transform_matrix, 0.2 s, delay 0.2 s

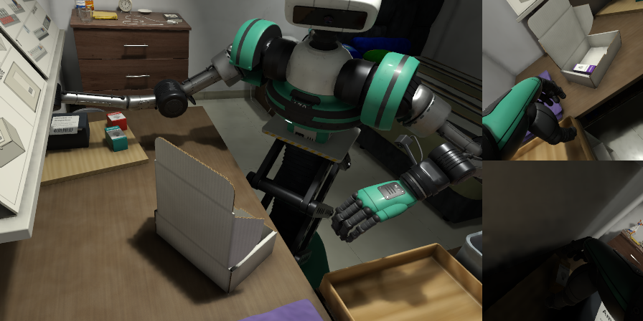R 541 -714 822, 4 -25 -97, -7 -97 25, 88, tips 15 -5 124, 21 98 126, 4 98 125, -12 98 122, -28 99 105. L 395 261 920, 5 -17 -98, -74 65 -16, 57, tips 15 -11 124, 22 -84 126, 4 -83 126, -12 -83 121, -28 -85 109. Base. Camera 976 294 1402, -73 -40 -56, -54 83 11
right matrix: 0.996 -0.074 0.043 0.541 -0.061 -0.965 -0.254 -0.714 0.060 0.250 -0.966 0.822; gripper: 0.088; thumb: 0.015 -0.005 0.124; index: 0.021 0.098 0.126; middle: 0.004 0.098 0.125; ring: -0.012 0.098 0.122; little: -0.028 0.099 0.105
left matrix: -0.668 -0.742 0.055 0.395 -0.739 0.651 -0.174 0.261 0.093 -0.157 -0.983 0.920; gripper: 0.057; thumb: 0.015 -0.011 0.124; index: 0.022 -0.084 0.126; middle: 0.004 -0.083 0.126; ring: -0.012 -0.083 0.121; little: -0.028 -0.085 0.109
base: 0.000 0.000 0.000

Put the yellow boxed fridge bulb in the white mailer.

right matrix: 0.996 -0.068 0.054 0.530 -0.061 -0.989 -0.136 -0.729 0.063 0.132 -0.989 0.801; gripper: 0.087; index: 0.021 0.097 0.126; middle: 0.004 0.097 0.125
left matrix: -0.668 -0.743 0.055 0.395 -0.739 0.651 -0.174 0.261 0.093 -0.157 -0.983 0.920; middle: 0.004 -0.083 0.125
